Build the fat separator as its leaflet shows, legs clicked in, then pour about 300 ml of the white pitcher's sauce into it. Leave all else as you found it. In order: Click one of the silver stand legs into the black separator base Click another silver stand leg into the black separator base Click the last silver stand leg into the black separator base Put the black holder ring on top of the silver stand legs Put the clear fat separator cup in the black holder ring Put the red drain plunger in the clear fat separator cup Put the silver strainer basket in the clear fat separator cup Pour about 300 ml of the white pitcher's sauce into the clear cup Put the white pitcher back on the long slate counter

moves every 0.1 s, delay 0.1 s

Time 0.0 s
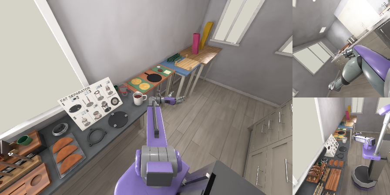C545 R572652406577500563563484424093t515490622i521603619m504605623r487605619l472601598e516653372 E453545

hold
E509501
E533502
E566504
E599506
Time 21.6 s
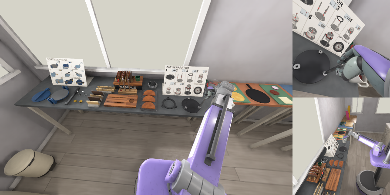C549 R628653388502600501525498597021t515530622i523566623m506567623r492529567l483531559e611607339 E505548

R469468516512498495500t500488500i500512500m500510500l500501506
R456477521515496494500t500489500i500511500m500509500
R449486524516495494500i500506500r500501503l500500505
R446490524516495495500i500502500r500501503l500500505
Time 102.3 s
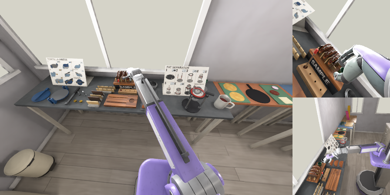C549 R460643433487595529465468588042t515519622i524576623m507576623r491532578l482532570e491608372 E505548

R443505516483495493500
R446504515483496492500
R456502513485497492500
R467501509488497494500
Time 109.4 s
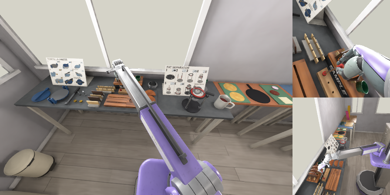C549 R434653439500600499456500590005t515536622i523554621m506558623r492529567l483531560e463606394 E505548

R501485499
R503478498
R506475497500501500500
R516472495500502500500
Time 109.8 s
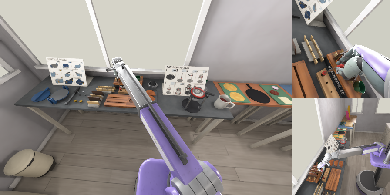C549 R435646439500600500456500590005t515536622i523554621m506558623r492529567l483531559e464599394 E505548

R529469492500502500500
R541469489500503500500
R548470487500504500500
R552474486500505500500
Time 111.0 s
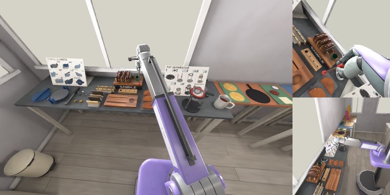C549 R493619425499600500476500597005t515536622i523554621m506558623r492529567l483531559e511577376 E505548

R556482485499507499500
R556482485499507499500
R556483486500508500500
R556484485500508500500
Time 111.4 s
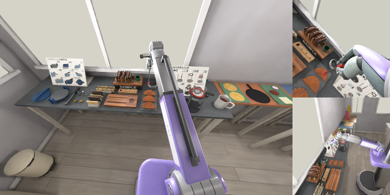C549 R515612420499600500486500599005t515536622i523554621m506558623r492529567l483531559e528572370 E505548

R556484485500507499500
R556484485499507499500t502507497r499501498
R557484485500508499500
R557484485500508500500
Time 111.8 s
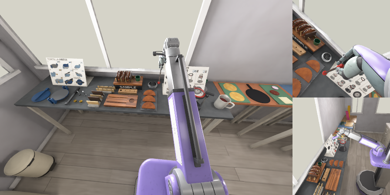C549 R537606414500600500496500600005t515536622i524554621m506558623r492529566l483531559e544567364 E505548

R557484485500507500500
R556485485499507499500
R556486485499507499500
R556486485500507499500
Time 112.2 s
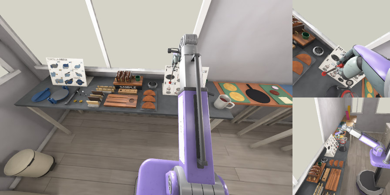C549 R560600409499600500506500600005t516536621i524555621m506557623r492529566l483531559e560562359 E505548

R557486485500506500500
R556486485500506500500t500507498r500500498
R556488485500506499500
R556489485500505499500
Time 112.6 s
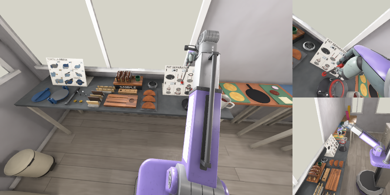C549 R583595403499600500514500599005t515536622i524555621m506557623r492529566l483531559e578558354 E505548

R556491485500505499500
R555495485500505499500
R552502485500504500500
R544511488500503500500
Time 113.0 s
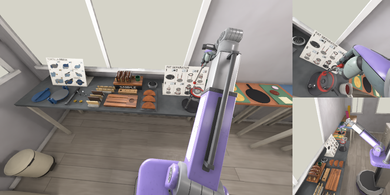C549 R605594398499600500521500598005t515536622i524555621m506558623r492529566l483531559e595557350 E505548

R531521491
R517529495499501499500
R506532498
R501533499
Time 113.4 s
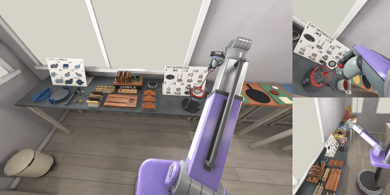C549 R612601397499600499524501597005t515536622i524555621m506558623r492529566l483531559e599562349 E505548

R499534499
R500533499
R500531499
R500528499
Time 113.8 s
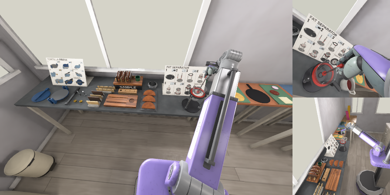C549 R613618396500600499522501597005t515536622i524555621m506558623r492529566l483531559e601578347 E505548

R500525499
R500518499
R500508499
R500501499
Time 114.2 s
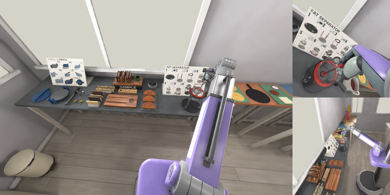C549 R613626396500600499522501597005t515536622i524555621m506558623r492529566l483531559e600584347 E505548

hold
hold
hold
hold
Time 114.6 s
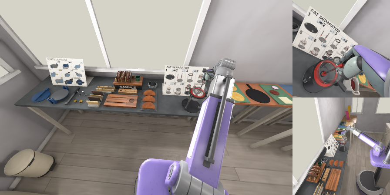C549 R613626396500600499522501597005t515536622i524555621m506558623r492529566l483531559e600584347 E505548

R499499499
hold
hold
hold
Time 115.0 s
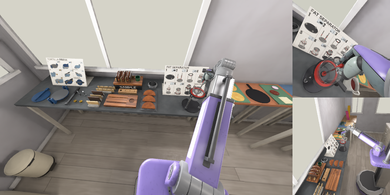C549 R613626396500600499522501597005t515536622i524555621m506558623r492529566l483531559e600584347 E505548

hold
hold
hold
R501502500
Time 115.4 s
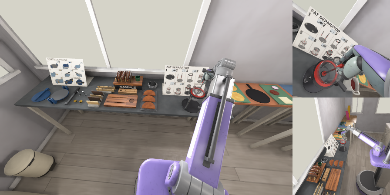C549 R613626396500600499522501597005t515536622i524555621m506558623r492529566l483531559e600584347 E505548

R501505501
R501506501
R501506500
R500506499
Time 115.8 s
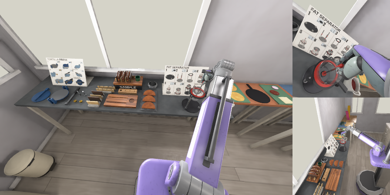C549 R613629396500600499522501597005t515536622i524555621m506558623r492529566l483531559e600586347 E505548

R499506499
R498506499
R498506499
R498503499
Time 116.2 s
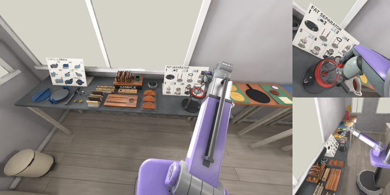C549 R613631396500600499522501597005t515536622i524555621m506558623r492529566l483531559e600589347 E505548

hold
R500499499
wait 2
Rt500503499i500498499m500498499r500500499
Rt500499500i500501500m500501500r500501500l501500500
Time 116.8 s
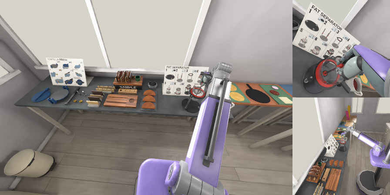C549 R613632396500600499522501597005t515536622i524554621m506558623r492529566l483531559e600589347 E505548

R500498499r499500500l499500500
Rm500501500r499500500l499500500
Rt500499500i500501501m500501500r500500499l500500501
R500498499m500501500l501500500
